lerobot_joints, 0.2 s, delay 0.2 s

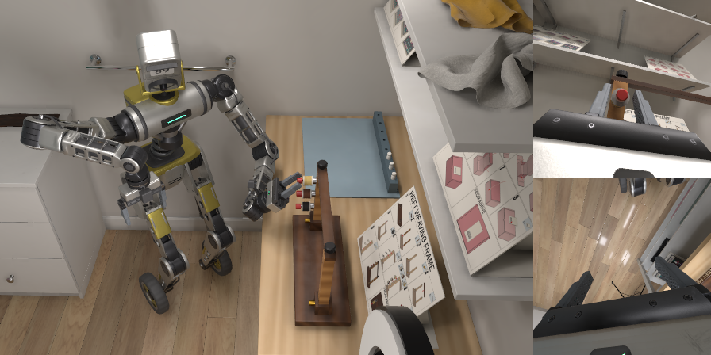R joints -24 129 35 112 -55 81 -140, 376 -275 272, 0 0 -100, 0 100 0, 110. L joints 38 16 -59 79 -95 -97 -96, 532 192 244, 46 53 71, 76 -64 -1, 40. Torso joints 386. Base. Camera 1466 -664 1437, -58 45 -68, 62 79 0
{"right_j1.pos": -23.9, "right_j2.pos": 129.2, "right_j3.pos": 35.1, "right_j4.pos": 112.5, "right_j5.pos": -55.3, "right_j6.pos": 81.3, "right_j7.pos": -140.2, "right_grip.pos": 100, "left_j1.pos": 38.3, "left_j2.pos": 16.2, "left_j3.pos": -59.1, "left_j4.pos": 78.7, "left_j5.pos": -95.4, "left_j6.pos": -96.7, "left_j7.pos": -95.7, "left_grip.pos": 36, "t1.pos": 385.7, "forward.pos": 0.0, "left.pos": 0.0, "turn_left.pos": 0.0}

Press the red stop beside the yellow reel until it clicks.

{"right_j1.pos": -23.9, "right_j2.pos": 129.2, "right_j3.pos": 35.1, "right_j4.pos": 112.5, "right_j5.pos": -55.3, "right_j6.pos": 81.3, "right_j7.pos": -140.2, "right_grip.pos": 100, "left_j1.pos": 38.3, "left_j2.pos": 16.2, "left_j3.pos": -59.1, "left_j4.pos": 78.7, "left_j5.pos": -95.4, "left_j6.pos": -96.7, "left_j7.pos": -95.8, "left_grip.pos": 98, "t1.pos": 385.7, "forward.pos": 0.1, "left.pos": 0.0, "turn_left.pos": 0.0}
